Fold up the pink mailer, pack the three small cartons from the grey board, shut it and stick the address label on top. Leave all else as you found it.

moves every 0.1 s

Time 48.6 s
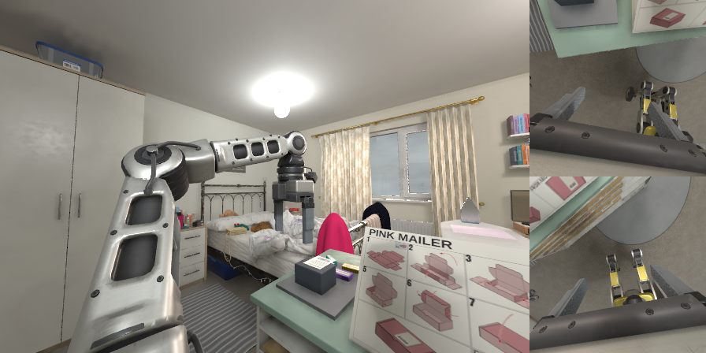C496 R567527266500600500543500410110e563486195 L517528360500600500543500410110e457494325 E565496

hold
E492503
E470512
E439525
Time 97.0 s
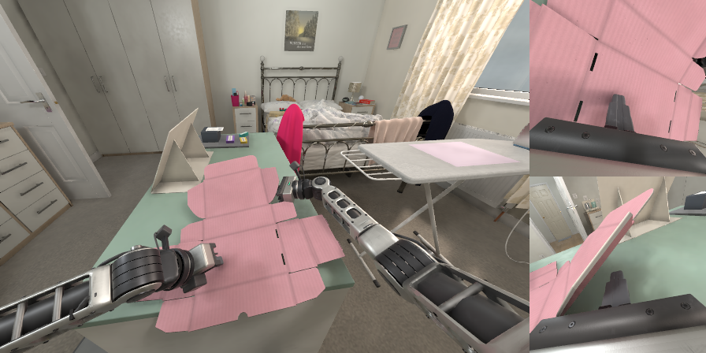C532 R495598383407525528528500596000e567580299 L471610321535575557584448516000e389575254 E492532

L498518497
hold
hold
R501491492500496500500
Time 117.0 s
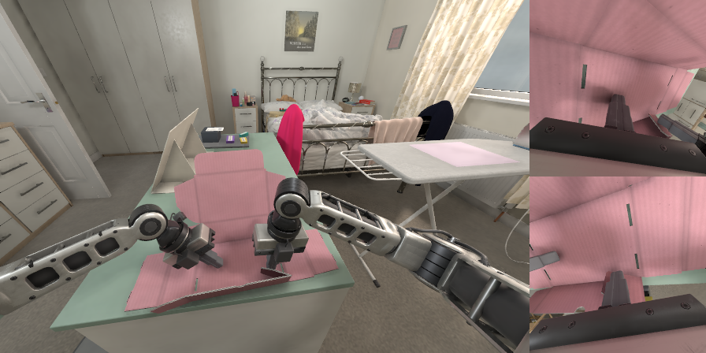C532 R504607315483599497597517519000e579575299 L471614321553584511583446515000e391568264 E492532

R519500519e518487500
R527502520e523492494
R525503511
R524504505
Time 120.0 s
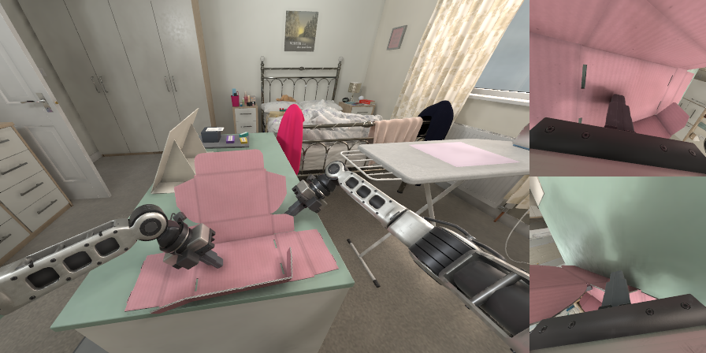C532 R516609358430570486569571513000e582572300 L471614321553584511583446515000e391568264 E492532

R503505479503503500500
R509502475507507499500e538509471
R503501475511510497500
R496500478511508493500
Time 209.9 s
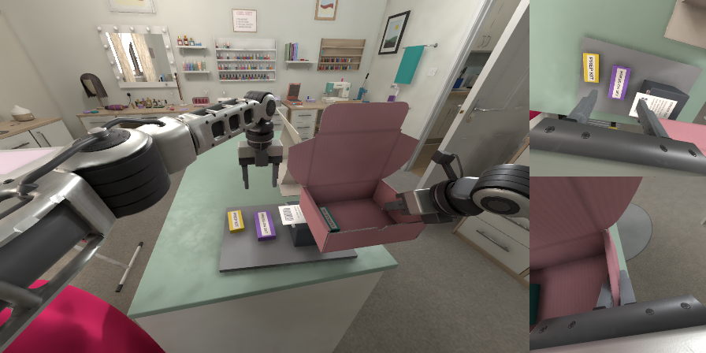C532 R584580341489574567599501516009e630536244 L498576357500600499599500512069e459527297 E492532

L502544504
L500550501
L500543500
L501523500
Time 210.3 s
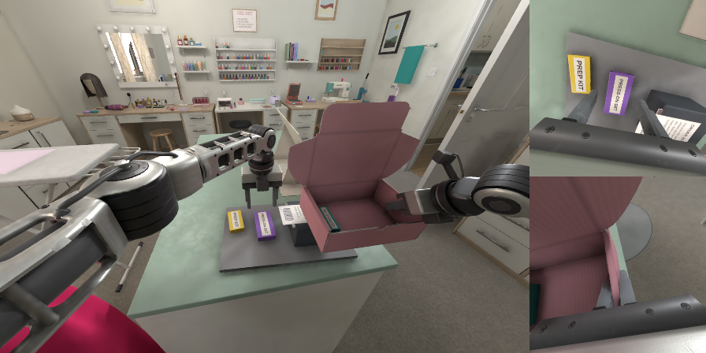C532 R584580341489574567599501516009e630536244 L498595357500600500599500512069e459537297 E492532

hold
hold
R500500500
L500504501
L500515502500498500500
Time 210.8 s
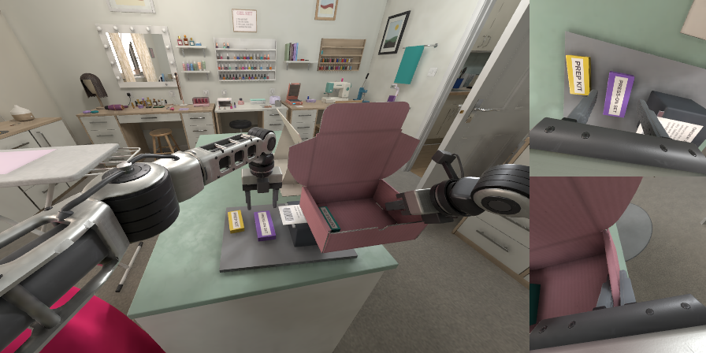C532 R584580341489574567599501516009e630536244 L498596358500600500599500512069e459538297 E492532

L501524503500497500500
L501528505500497500500
L501526504500498500500
L501521501
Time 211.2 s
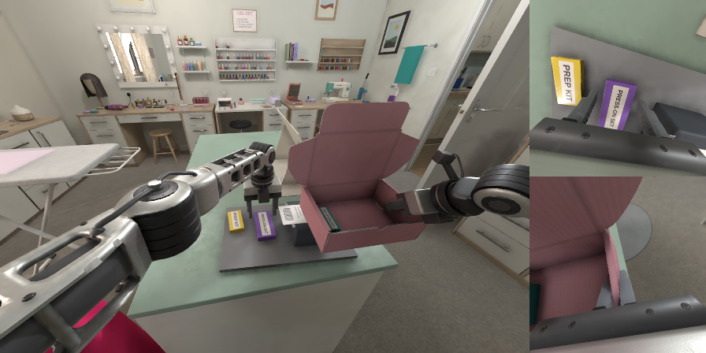C532 R584580341489574567599501516009e630536244 L499607359500600499599500516069e469544294 E492532

L500515500
Le499503499
L499502500
L499500500500499500500
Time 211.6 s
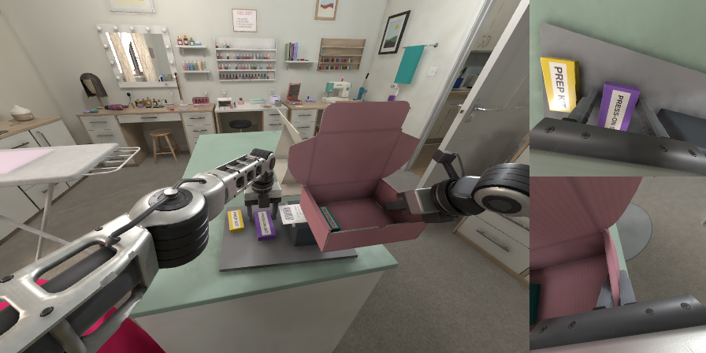C532 R584579341489574567599501516009e630536244 L499610359500600500599500516069e470545294 E492532

L500500500500499500478
hold
hold
hold
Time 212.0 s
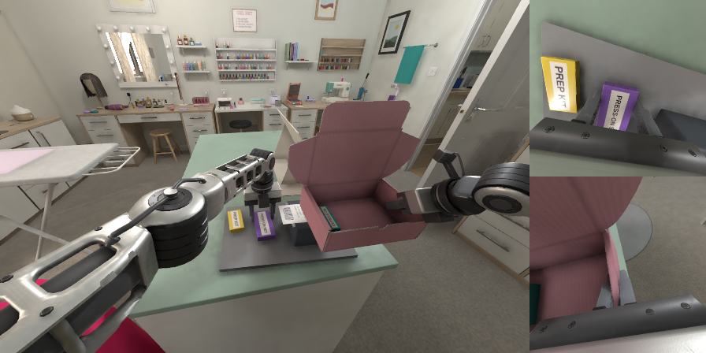C532 R584579341489574567599501516009e630536244 L499610359500600500598500517054e470545294 E492532

L501492500
L501472501
L500462501500500500490
L499475500
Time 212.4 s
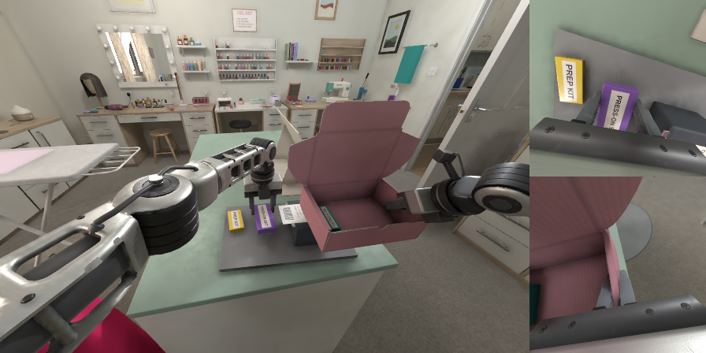C532 R584579341489574567599501516009e630536244 L499601360500600500599500517054e466540295 E492532

hold
L500500500500500500500
hold
hold
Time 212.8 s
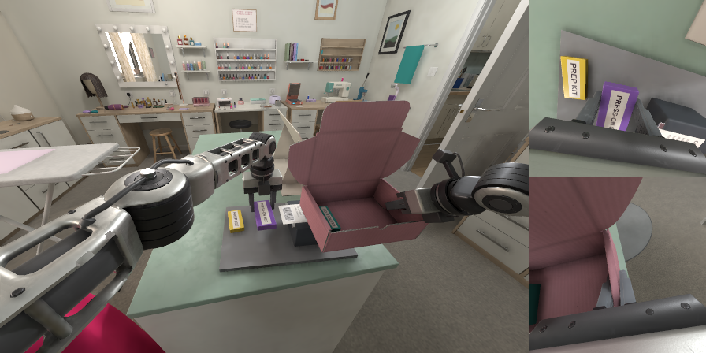C532 R585579341489574567599501516009e630536244 L499599359500600500599500517054e465539296 E492532

hold
L494478497
L488459493
L488459488
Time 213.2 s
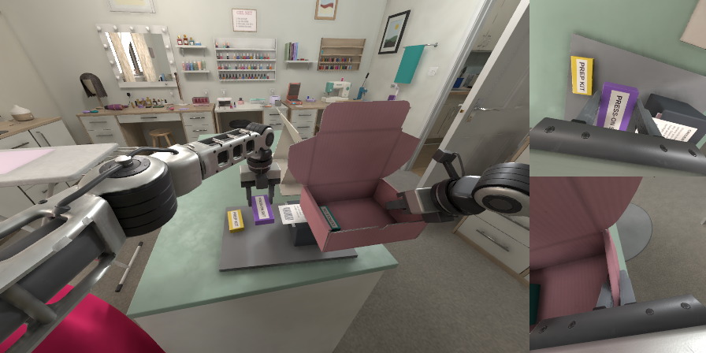C532 R584579341489574567599501516009e630536244 L496590358500600500599500517054e457534297 E492532

L493472483
L495478482
L495479481
L499480478e480484498
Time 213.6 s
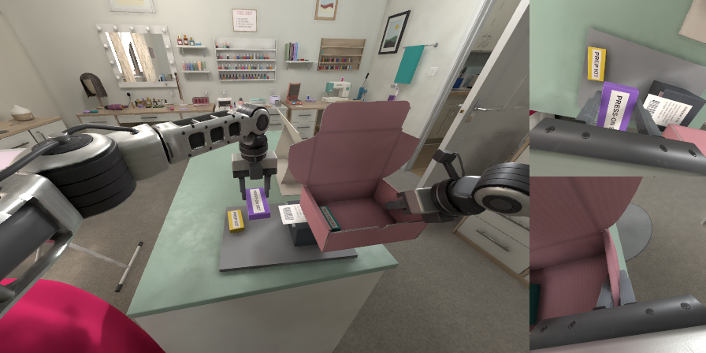C532 R585579341489574567599501516009e630536244 L494580351500600500599500517054e444528298 E492532

L503483475
L504484474
L504484474
L506485474
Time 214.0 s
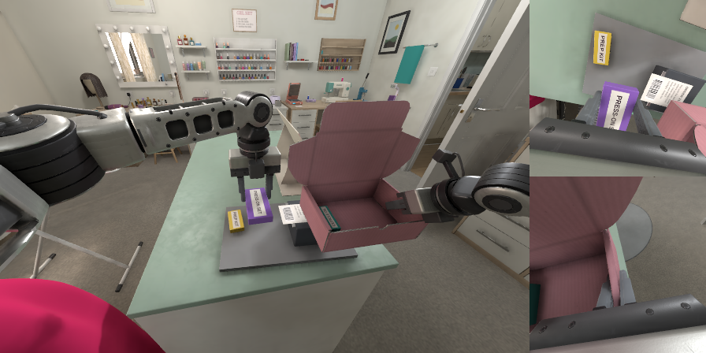C532 R585579341489574567599501516009e630536244 L495572340500600500599500517054e437523297 E492532

L508486475
L508487476
R497499500 L509487476
R486499498 L512484478500501500500
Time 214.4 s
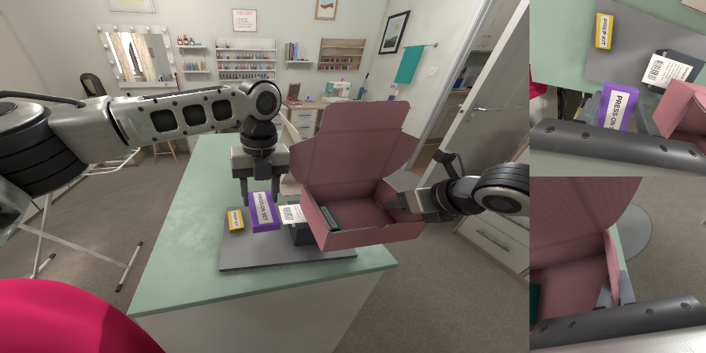C532 R584579341489574567599501516009e630536244 L499567329500600500599500517054e435519296 E492532

R473500496 L515482482e509486498
R467500495 L517488491
R466500495 L517495499
R466500496 L517499504
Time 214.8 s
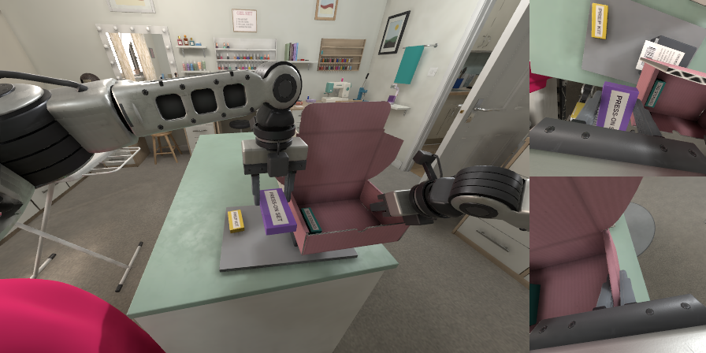C532 R572579340489574567599500516009e629536252 L506562325500600500599500516054e440516295 E492532

R466500496 L517499504
R466500495 L517499504
R466500495 L517499504
R466499495 L517498504
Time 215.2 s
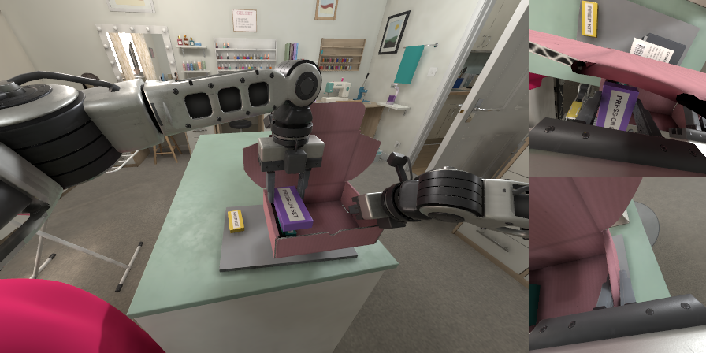C532 R557579338489573567599500516009e626536265 L513561327500600500599500516054e448516296 E492532

R468499495 L515500505
R480500497 L508506510
R493500499 L501515515
L499524512
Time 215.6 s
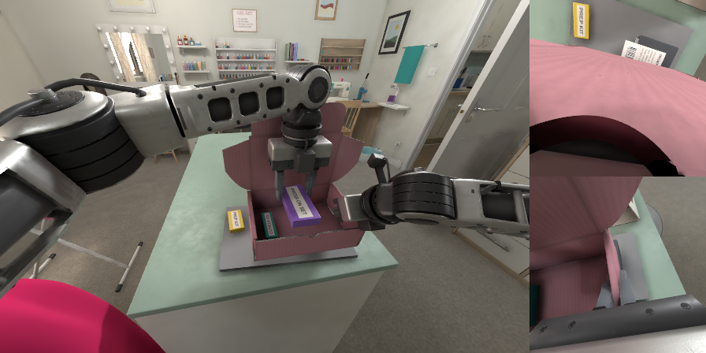C532 R548579336489574567599501516009e622537274 L517564331500600500599500516054e454518296 E492532

L499530505
L499532502500500500500e498513503
Re500498500 L500531501
L500526501
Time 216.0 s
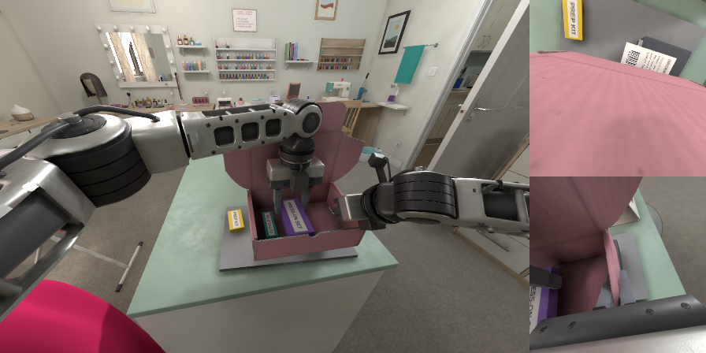C532 R548579336489574567599501516009e622536274 L516577332500600500599500516054e454524297 E492532

L500520500500500500510
L500511500500500500509
hold
hold
